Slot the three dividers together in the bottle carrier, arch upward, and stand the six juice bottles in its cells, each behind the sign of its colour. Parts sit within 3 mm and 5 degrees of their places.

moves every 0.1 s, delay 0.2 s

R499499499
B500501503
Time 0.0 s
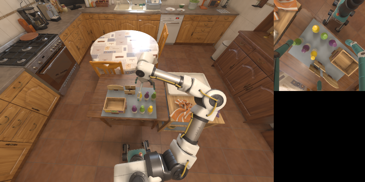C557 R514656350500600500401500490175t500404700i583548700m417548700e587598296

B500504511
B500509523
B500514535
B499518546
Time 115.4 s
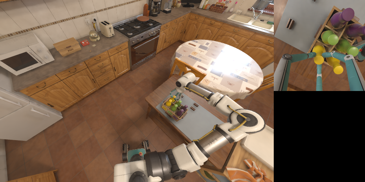C557 R596703357498600500424499436020t500483698i513508698m485508699e619606270

Rt500495500i505503500m495503500
Rt500493500i506503501m495503500
Rt500496500
R499497499t500499501i503501501
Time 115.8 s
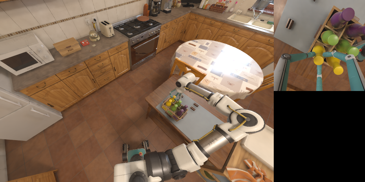C557 R596704357498600500424499436027t500479699i516510698m482510699e619606270

R499491499t500500501i502501501
R500483499
R500471498
R502463495
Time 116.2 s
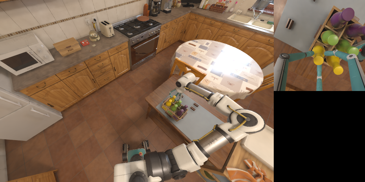C557 R596704357498600500424499436037t500475699i521512699m478512699e619606270

R509466486
R518476475500500499500e514501474
R524489468e520507469
R525498466
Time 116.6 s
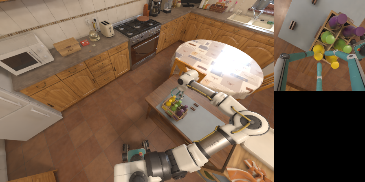C557 R597695356498600500423499436037t500475700i522513700m478512699e620604267

R521503472500500499500
R515504479
R508502487
hold
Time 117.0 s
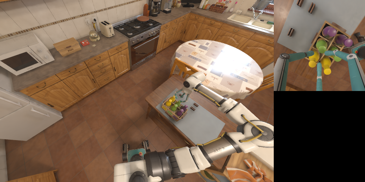C557 R604693347499600501423499436037t500475700i522513700m478512699e625606257

R500499496
hold
hold
hold
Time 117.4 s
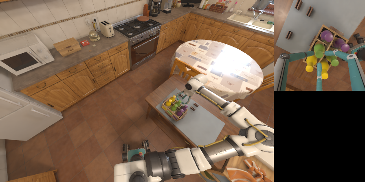C557 R606694344499600500423500436037t500475700i522513700m478512699e627608254

R499500499500499499500
R499502499
R499506499
R499510498
R499517498
R499521498
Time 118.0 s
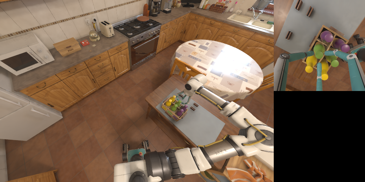C557 R606694344500600500424500435037t500475700i522513700m478512699e627608255

R499521498
R499517499t500503500i497498500m502499501
R499511499t500509500i493495500m506496501
Rt500511500i490494500m510494500
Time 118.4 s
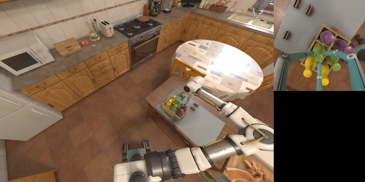C557 R606700344500600500424500435037t500475700i522513700m478512699e628610255

Rt500507498i490494497m510495497
Rt500516494i479488491m521488491
Rt500526489i469482484m532481484
Rt500519493i478488490m524486489
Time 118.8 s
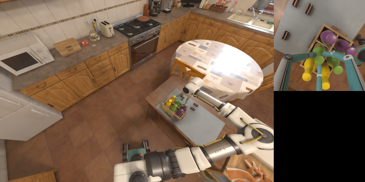C557 R606703344500600500424500435021t500483700i514508700m484509700e629611256

hold
Rm523485490
R499498499
R499494499
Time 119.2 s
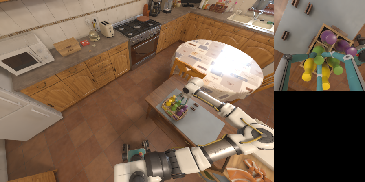C557 R606704344500600500424500435019t500484698i513507698m485509699e629612256

R499488499
R500480500499500501500
R501472501499500502500t500521492i475485488m527482487e496493500
R501471500t500523491i471483486m530480485
R500474500499500502500t500526490i468482484m533478483
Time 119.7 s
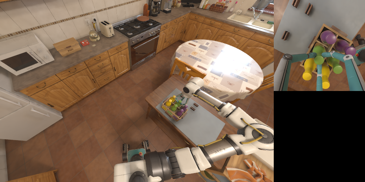C557 R606702344500600500424500435019t500484698i513507698m485509699e628611255

R499481499
hold
hold
hold
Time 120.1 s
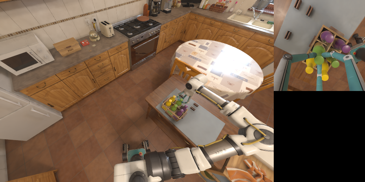C557 R606694344498600499424497435018t500485698i512507698m485509699e627609255

hold
R500503498501500499500
R500509497
R500518497
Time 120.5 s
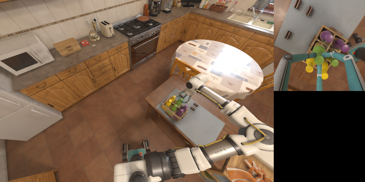C557 R606694344497600498424497435018t500485698i512507698m485509699e627608255

R500522498501500499500
R499520498m533477483
R499514499
R499507499
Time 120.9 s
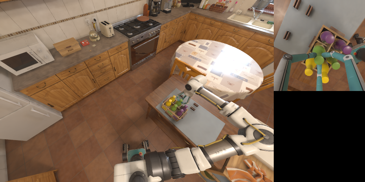C557 R607698344498600499424498435018t500485698i512507698m485509699e628610255

R499504498
hold
R499501498t500524491i471483485m531479484
R499500499t500521493i475485488m527480487
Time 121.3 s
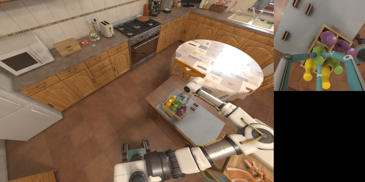C557 R607703344499600500424499435018t500484698i512507698m485508699e629612256

R499500499t500519493i477486489m525482488
R499501499t500518494i479487490m523483489
R499502498t500513496i484490494m517487493
Rt500504499i494497498m506496498
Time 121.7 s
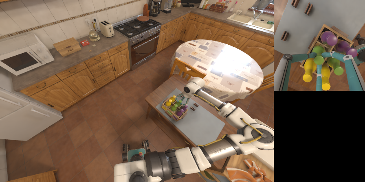C557 R607703344499600500424499435018t500484698i512507698m485508699e629612256

Rt500499500i500501500m499500500
R499501499t500499500i501501500m499501500
Rt500499500i501501500m498501500
Rt500498500i501501500m498501500
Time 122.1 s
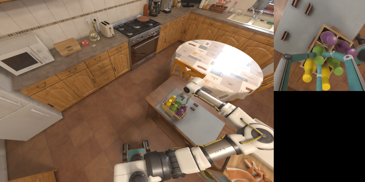C557 R607704344499600500424499435021t500483698i513508699m484509699e629612256

Rt500494500i506503500m496502500
Rt500493500i508504500m496502500
Rt500496500i506503500m497502500
Rt500499501
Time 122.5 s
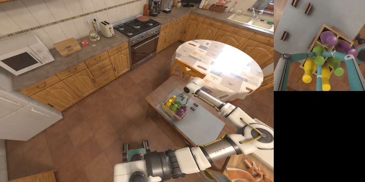C557 R607704344499600500424499435026t500481698i515509699m482510699e629613256

R498498499t500500501
R498497499501501499500
R498496499
Rt500503500i499499500m502499500
Rt500508500i494496500m507496500
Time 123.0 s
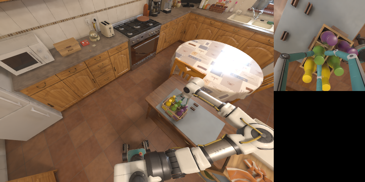C557 R607704344499600500424499435037t500475699i522513699m478512699e629612256

Rt500511500i491495500m510495500
Rt500505500i491495500m504498500
Rt500499500i496498500
R499499498t500507497i494497497m508495497
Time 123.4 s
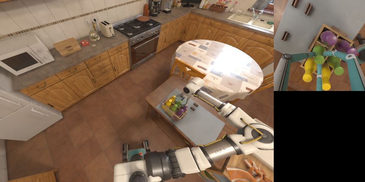C557 R607704344500600500423500436024t500482700i517509699m484509699e629612256

Rt500518494i483490493m521488492
Rt500523492i477487490m525485489
Ri477486490
R499498499i476486489m525483488
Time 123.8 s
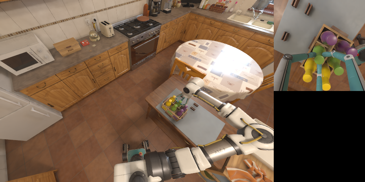C557 R607704344500600500423500436021t500483699i515508699m485509699e629612256

R499494499t500521492i475485489
R499488499t500522492i475485488m526482488e497496500
R498479499499500501500i474484488m527482487
R498472500499500502500t500525491i471482486m530480485
R497471500t500528488i467481483m533478482
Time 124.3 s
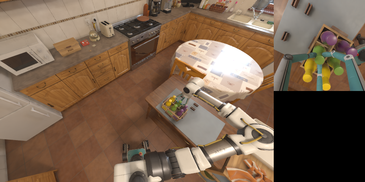C557 R607703344499600500423500436019t500485699i514508699m486509699e629612255

R498474500m533477482
R499481499i467480483
Rt500527489
hold
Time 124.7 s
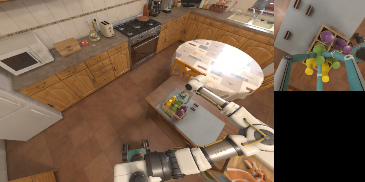C557 R606695344498600499423498436018t500485698i513508699m486509699e627609254

hold
hold
R499503499500500501500
R500510499
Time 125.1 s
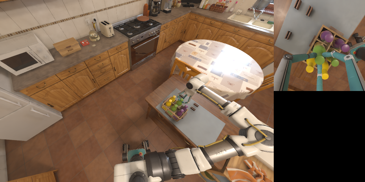C557 R606693344498600499423498436018t500485698i513508699m486509699e627608254

R500518500
R500523499
R499520499
R498515498e502506504
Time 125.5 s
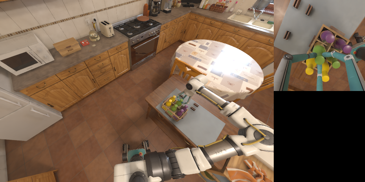C557 R607696344497600499423497436018t500485698i513508699m486509699e628610255

R498508498t500526490m533476482
R498504499
hold
R499500499t500524491i470481485m530477484
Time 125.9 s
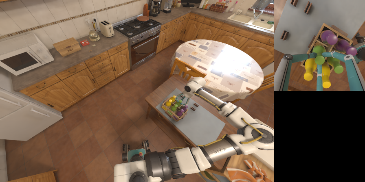C557 R606702344497600499423497436018t500485698i513508699m486509699e629612256

R499500499t500521492i474483487m527479486
R499500498t500519494i477485489m524481488
R499501498t500517494i479486490m522483489
R499503498t500513496i485490494m516487493
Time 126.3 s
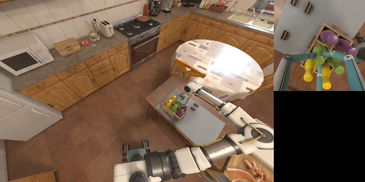C557 R607703344497600499423497436019t500485698i513508698m486508699e629612256

R499502499t500505499i495497498m506496498
Rt500500499i501500500m500501500
R500501499t500499500i501500500m499500500
Rt500498500i501500500m498500500
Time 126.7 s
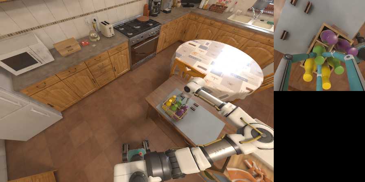C557 R607703344497600499423497436020t500484699i514508699m485509699e629612256

Rt500497500i501500500m498500500
Rt500494500i505503500m495502500
Rt500494501i506503501m494503500
Rt500495501m496502500
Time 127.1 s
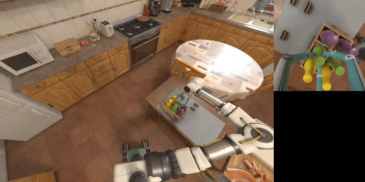C557 R607704344497600499423497436026t500481698i516510699m483510699e629612256

R499497499
R499490499
R499480499
R499467499
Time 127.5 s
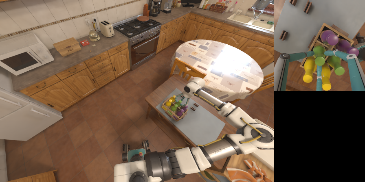C557 R607704344497600499423497436037t500475699i522512700m478513699e629612256

R499457497t500497500i503501500m498501500
R504449492t500491500i507504500m493504500e497488489
R510446485t500487500i512507500m489507500e499489482
R518446477t500484500i514508500m486508500e503492475
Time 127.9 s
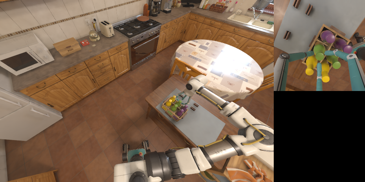C557 R607695344497600499423497436040t500473699i523513700m477513699e628610255

R522449472t500483500i515509500m485509500
R523453471t500483500i515509500m484509500
R521459473t500483500i516509500m484509500
R516467478t500484500i515509500m485508500
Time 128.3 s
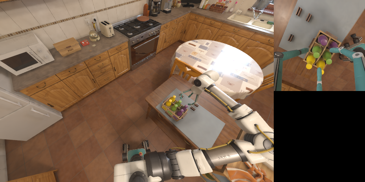C557 R611681339497600500423497436075t500456700i538522700m462522700e628607248

R512476484
R507485490
hold
hold
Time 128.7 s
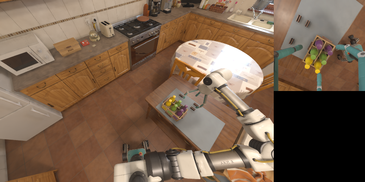C557 R617670332496600500423497436118t500434700i557533700m443532700e630607241

R499497498
hold
hold
hold
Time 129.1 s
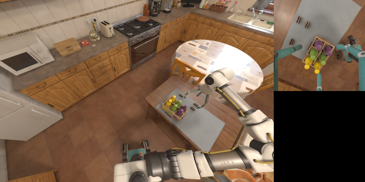C557 R618669331497600499423497436119t500434700i557533700m443533700e630607240

hold
hold
hold
hold
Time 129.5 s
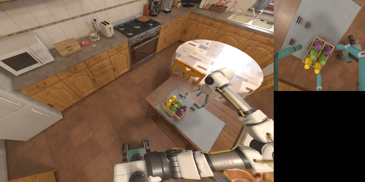C557 R618669331497600499423497436119t500434700i557533700m443533700e629607240

hold
hold
hold
hold
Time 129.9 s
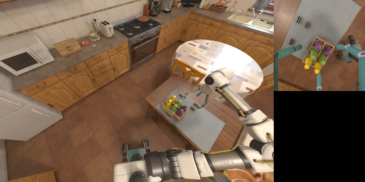C557 R618669331497600499423497436119t500434700i557533700m443533700e629607240

done
